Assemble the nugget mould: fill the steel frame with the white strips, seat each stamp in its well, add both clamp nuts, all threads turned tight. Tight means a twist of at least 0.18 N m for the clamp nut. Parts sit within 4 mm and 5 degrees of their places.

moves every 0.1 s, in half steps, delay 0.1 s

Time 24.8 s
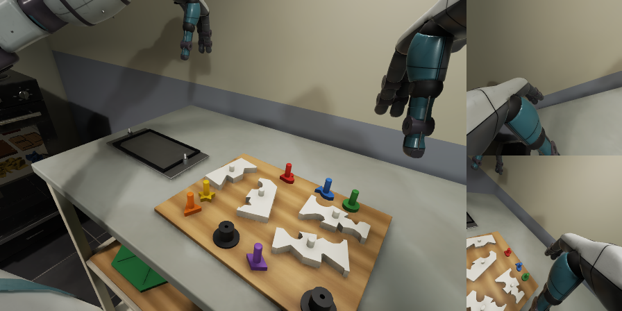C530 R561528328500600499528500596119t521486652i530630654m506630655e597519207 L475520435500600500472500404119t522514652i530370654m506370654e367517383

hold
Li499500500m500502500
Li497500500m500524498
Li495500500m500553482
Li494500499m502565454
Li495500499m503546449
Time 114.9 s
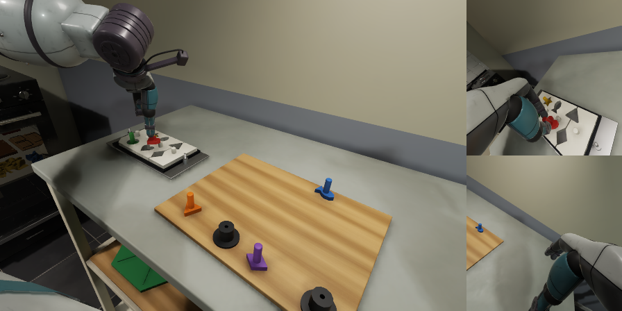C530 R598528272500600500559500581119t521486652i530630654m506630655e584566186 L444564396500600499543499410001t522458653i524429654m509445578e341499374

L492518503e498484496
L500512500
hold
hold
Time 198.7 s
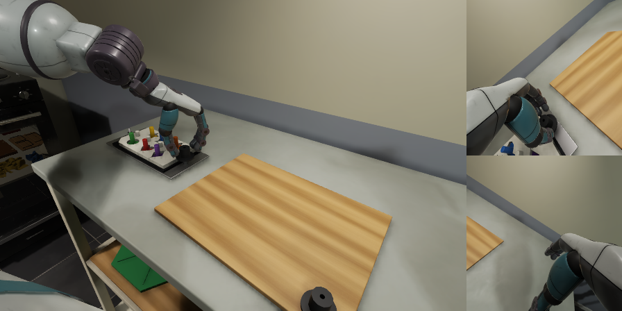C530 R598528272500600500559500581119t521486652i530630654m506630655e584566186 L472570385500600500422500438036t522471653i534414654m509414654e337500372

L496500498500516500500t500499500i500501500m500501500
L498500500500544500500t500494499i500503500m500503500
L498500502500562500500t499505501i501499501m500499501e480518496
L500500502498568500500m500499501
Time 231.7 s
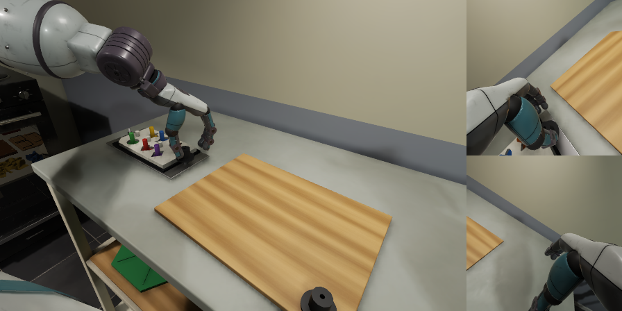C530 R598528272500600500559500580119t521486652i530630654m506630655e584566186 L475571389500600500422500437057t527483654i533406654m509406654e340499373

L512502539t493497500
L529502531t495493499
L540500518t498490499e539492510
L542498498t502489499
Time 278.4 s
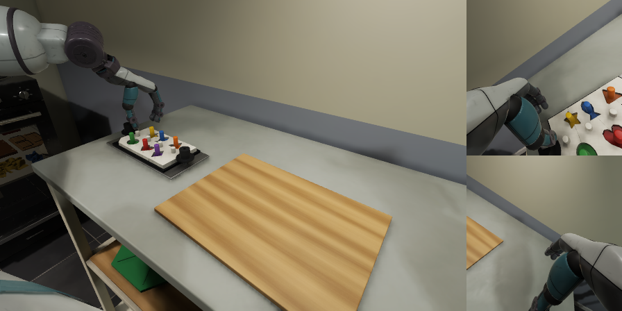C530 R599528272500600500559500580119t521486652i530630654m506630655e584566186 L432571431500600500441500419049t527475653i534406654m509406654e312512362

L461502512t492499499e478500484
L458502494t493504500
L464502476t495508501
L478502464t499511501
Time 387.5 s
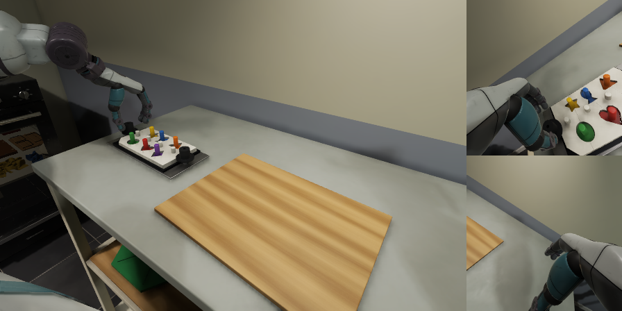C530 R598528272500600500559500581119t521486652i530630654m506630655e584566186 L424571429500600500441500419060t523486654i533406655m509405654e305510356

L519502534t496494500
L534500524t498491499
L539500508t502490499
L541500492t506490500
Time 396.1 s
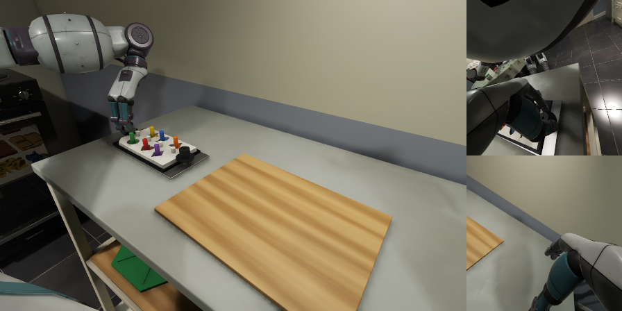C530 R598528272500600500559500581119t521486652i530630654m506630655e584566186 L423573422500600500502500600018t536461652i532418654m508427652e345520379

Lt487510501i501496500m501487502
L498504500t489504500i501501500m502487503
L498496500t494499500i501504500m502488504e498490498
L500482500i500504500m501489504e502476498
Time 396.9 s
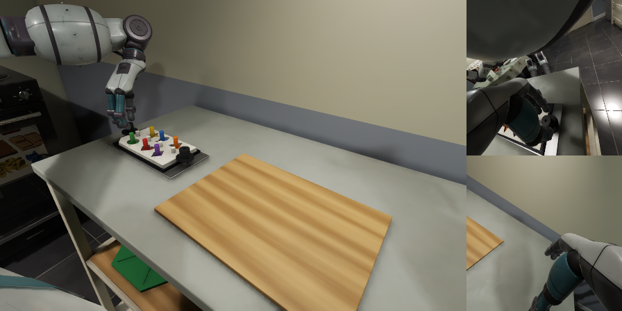C530 R598528272500600500559500581119t521486652i530630654m506630655e584566186 L422564422500600500502500600035t522469653i533416655m509411656e345511378

L496392476500486500500e483454486
L492400463500480500500e468458481
L487424446500472500500e445468472
L485450432498464500500e431480469
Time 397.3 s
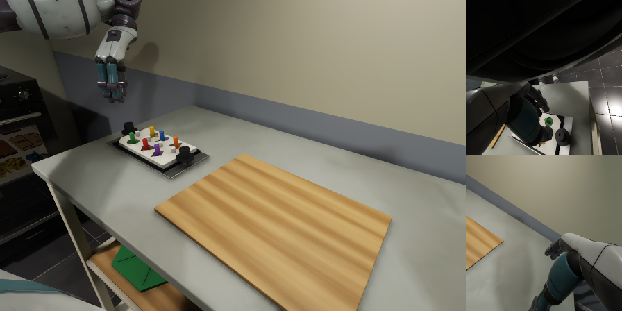C530 R598528272500600500559500580119t521486652i530630654m506630655e584566186 L421543416500600501491499600032t522469653i534416655m509416655e338502374

L483480426498462500500e419494464
L483494430498462498500e419514466
L486504438498466498500e429520469
L489506449498472498500e443514472
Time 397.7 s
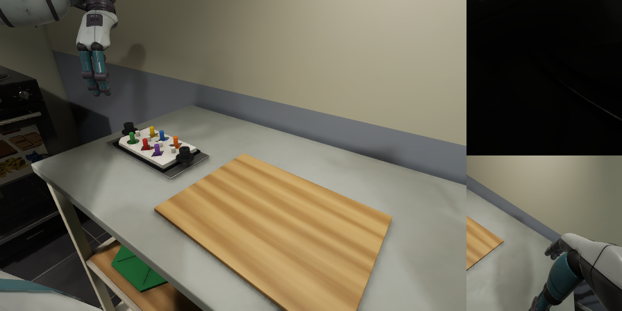C530 R598528272500600500559500581119t521486652i530630654m506630655e584566186 L418538401499600501465499594032t522469653i534416655m509416655e323503367

L493508465498482498500
L496508479498490498500
hold
L500506498498498500500
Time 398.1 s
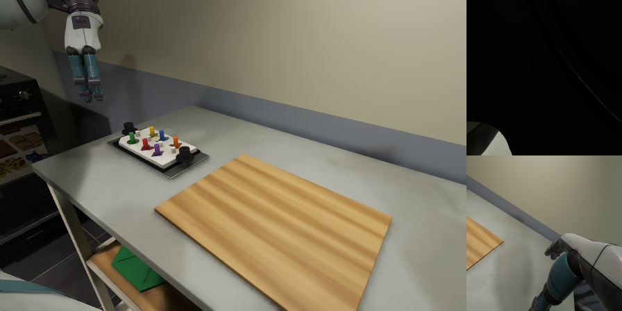C530 R598528272500600500559500580119t521486652i530630654m506630655e584566186 L417540395500600501455499589032t522469653i534416655m509416655e317504364

L500502500
hold
hold
L500496502500498500500
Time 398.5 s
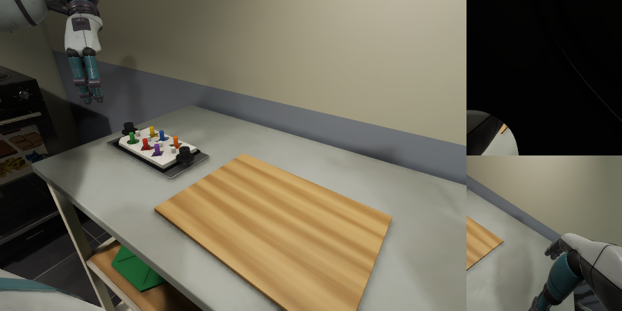C530 R598528272500600500559500580119t521486652i530630654m506630655e584566186 L416540395500600500454500589032t522469653i534416655m509416655e317504364

L501492506500494500500
L503490510500486500500
L503492512500478500500
L502494518500470500500e485494488
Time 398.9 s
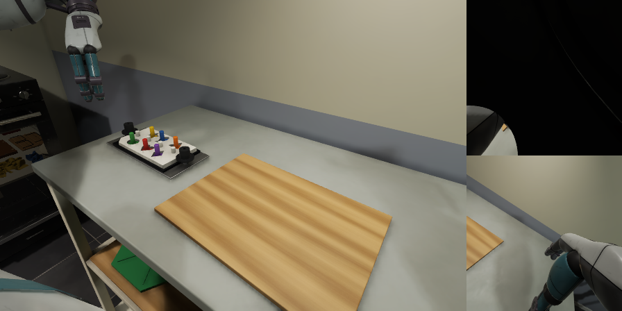C530 R598528272500600500559500580119t521486652i530630654m506630655e584566186 L417539396500600500448500586032t522469653i534416655m509416655e316504363

L504496522500464500500e481494486
L504496524500462498500e481494486
L506498525502462498500
L504500522502460500500
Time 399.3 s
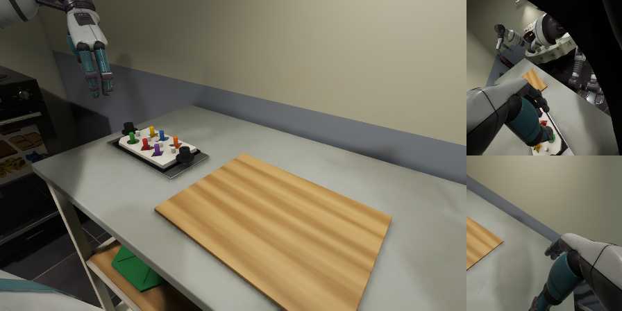C530 R598528272500600500559500580119t521486652i530630654m506630655e584566186 L418538401500600499429500570032t522469653i534416655m509416655e313502361

L506500523500460500500
L504500524500460498500
L506500525502460498500e480496484
L504500524502460498500e482492484
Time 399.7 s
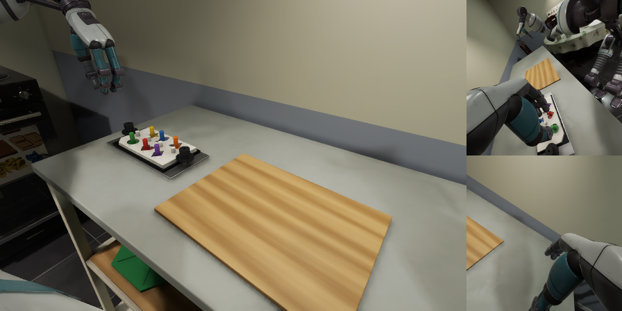C530 R598528272500600500559500580119t521486652i530630654m506630655e584566186 L419537406500600499412500547032t522469653i534416655m509416655e309502358

L506500523502462498500e482494484
L506502523502462498500e483498486
L506506523502460500500e485494486
L504510524500460500500e485494486
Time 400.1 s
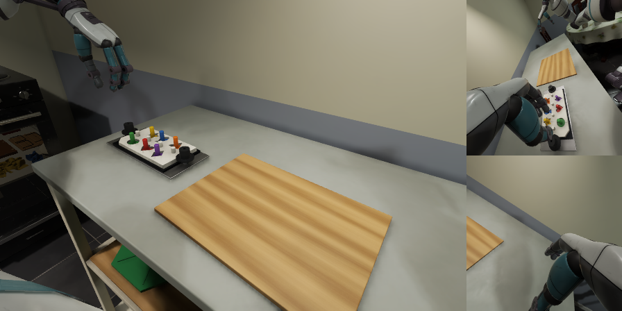C530 R598528272500600500559500580119t521486652i530630654m506630655e584566186 L420538411500600500402500521032t522469653i534416655m509416655e307501355

L504514522502460498500
L504522522502460498500e485516492
L506530523502460500500e484524494
L506544525500462500500e490518497
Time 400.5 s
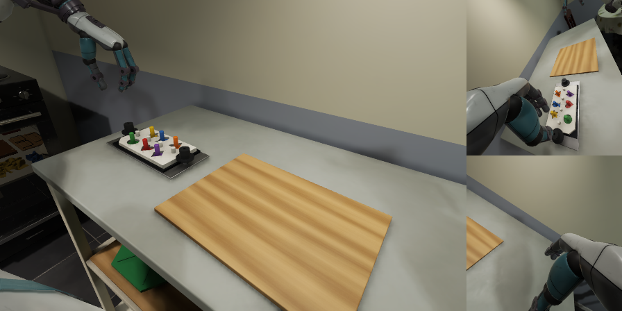C530 R598528272500600500559500581119t521486652i530630654m506630655e584566186 L421541416500600499400500492032t522469653i534416655m509416655e304503354

L506556525502462498500e489508493
L504578521502466498500e488516495
L503594514502470500500e490518497
L501596510502480500500e494526501
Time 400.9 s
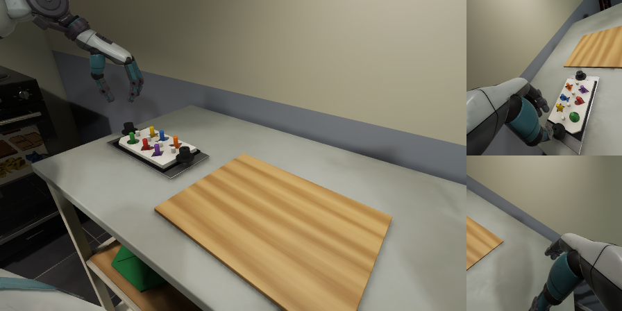C530 R598528272500600500559500580119t521486652i530630654m506630655e584566186 L422554420500600499406500467032t522469653i534416655m509416655e302506353

L501580506502490500500e496520502
L500560500
L500538498
L500518498
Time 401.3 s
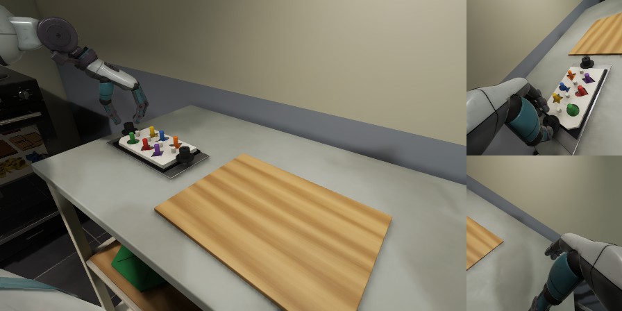C530 R598528272500600500559500581119t521486652i530630654m506630655e584566186 L422569422500600500408499460032t522469653i534416655m509416655e302509354

L500506500
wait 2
L500502500t500498500i500502500m500503500
L500504500t500495500i500505500m500506500
L500506500i500505500
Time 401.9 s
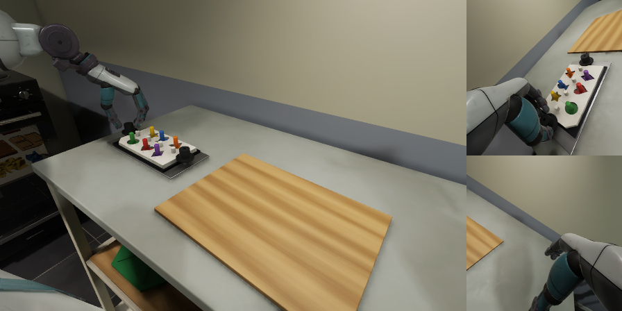C530 R598528272500600500559500580119t521486652i530630654m506630655e584566186 L422571422500600500408500460030t522468653i534417655m509417655e302510354

L498506500t500495500i500506500m500506500
L498506500t500496500i500506500m500506500
L500508500t499500500i500501500m500501500
L500512500t500489497i499506498m500506497
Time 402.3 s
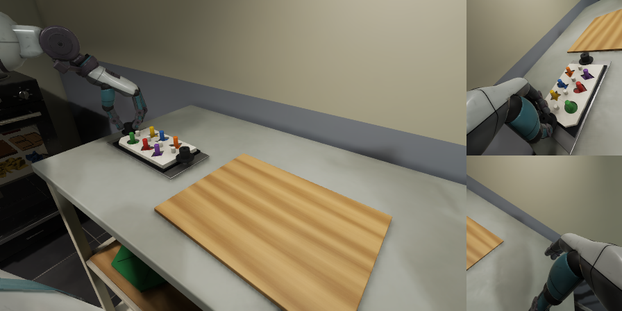C530 R598528272500600500559500580119t521486652i530630654m506630655e584566186 L422571422500600500408500460020t522464654i534423655m509423656e302510354

L498514500t502476492i498511496m500511494
L498514500t504468488i498515495m499515493
L500516500500502500500
L500516500500514500500i497514495
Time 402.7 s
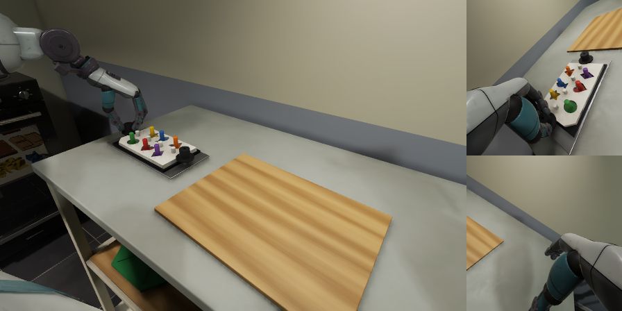C530 R598528272500600500559500581119t521486652i530630654m506630655e584566186 L422573422500600500408500460017t522461653i534424654m509424654e302511354

L500514500498530500500
L500514502498538500500i497515495e513514513
L500514500498540500500
L500514500500540502500
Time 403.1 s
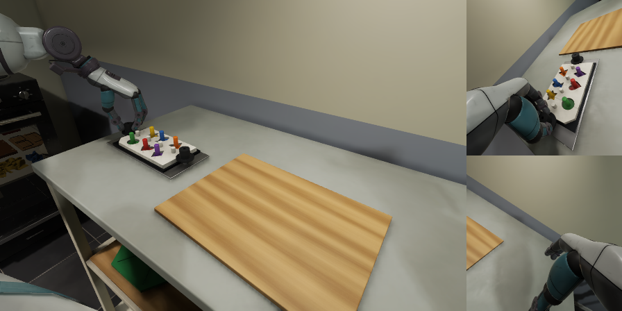C530 R598528272500600500559500581119t521486652i530630654m506630655e584566186 L422573422501600500402501479016t524461653i533422655m508426654e304513356

L500514500500540502500
L500514500498540502500t498472489i498517494m500511495
L500514498498538502500e528510523
L502512498498526502500
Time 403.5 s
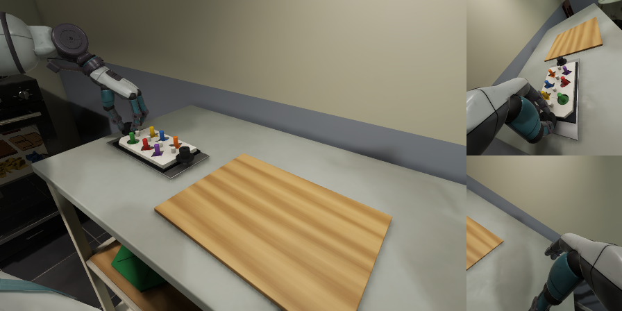C530 R598528272500600500559500580119t521486652i530630654m506630655e584566186 L422573422501600501400501507014t528459652i534422655m507427653e308516360

Lt494473490i497517494m501509496
hold
hold
L500512496498516502500t492473490m501508497
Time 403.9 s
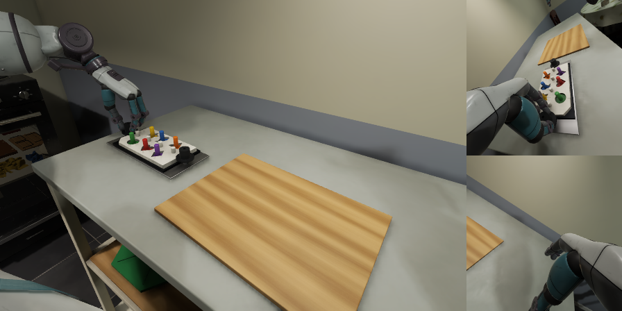C530 R598528272500600500559500581119t521486652i530630654m506630655e584566186 L422573422501600501401501514013t528459652i534423655m507428652e309516361

L500512496498530502500
L500512496498536502500t490474490
L500512496500534502500
L501512494500524502500e521502514
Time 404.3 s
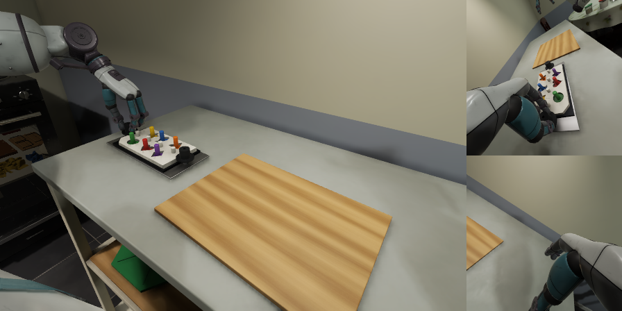C530 R598528272500600500559500580119t521486652i530630654m506630655e584566186 L422573423501600500405501531013t529459652i533422655m507430652e313518364

Lt488473489m501505497
hold
Lt486473489m501504498
Lt495481493i499514495m501503498
Lt496493498i500505499m500501500
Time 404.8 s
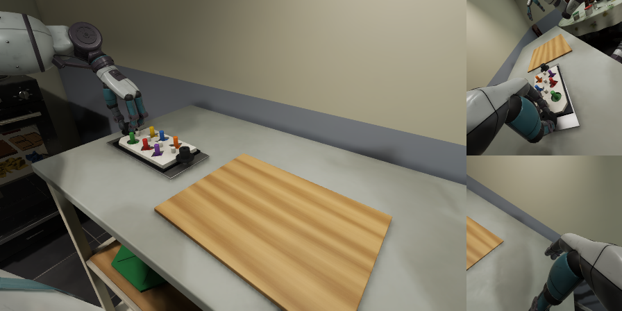C530 R598528272500600500559500580119t521486652i530630654m506630655e584566186 L422573423501600500407501536013t530459652i533422655m507430652e314518364

Lt500501500i500499500m500499500
hold
Lt499500500i499498500m500498500
Lt499500500m500497501
